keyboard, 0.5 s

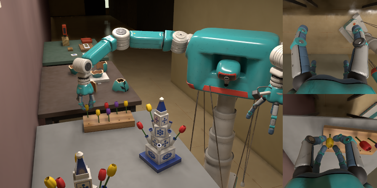R -275 583 1182, 1 100 1, 91 0 -42, 27, tips 0 -21 123, 20 0 123, 0 20 124, -20 0 123. L 432 430 763, 0 100 0, -89 0 45, 126, tips 0 73 123, 73 0 123, 0 -73 123, -73 0 123. Base. Camera 679, 0 40 92, 100 0 0

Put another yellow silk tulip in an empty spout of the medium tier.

R> a1 f3 x22 thumb 0 4 -1 index -4 0 0 middle 0 -4 -1 ring 7 0 0
